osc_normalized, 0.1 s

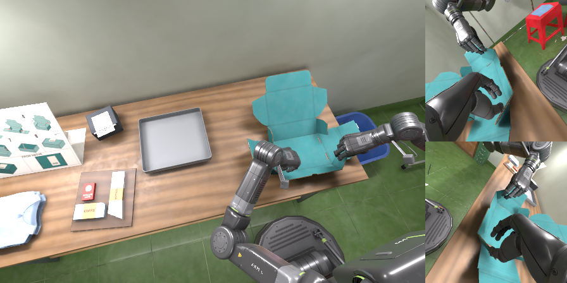R 367 -171 91, 1 -1 -100, 27 96 -1, 20, tips 13 26 125, 24 62 125, 6 61 125, -10 40 66, -21 39 60. L 408 68 77, 0 0 -100, 9 100 0, 15, tips 15 -31 124, 24 -61 125, 6 -61 125, -10 -40 66, -21 -39 59. Base. Camera 245 412 910, 41 -14 -90, -36 -93 -3

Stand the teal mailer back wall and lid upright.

[0.002, -0.002, -0.001, 0.000, 0.000, 0.000, 0.98, 0.005, 0.026, -0.011, -0.001, -0.010, 0.000, 0.000, -0.015, -0.001, 0.000, 0.000, 0.000, 0.006, 0.000, -0.006, 0.002, -0.002, -0.001, 0.000, 0.000, 0.000, 0.87, 0.006, -0.031, -0.006, -0.006, 0.019, 0.001, -0.001, 0.019, 0.000, 0.001, 0.001, -0.008, -0.001, -0.001, -0.013, 0.000, 0.000, 0.000]
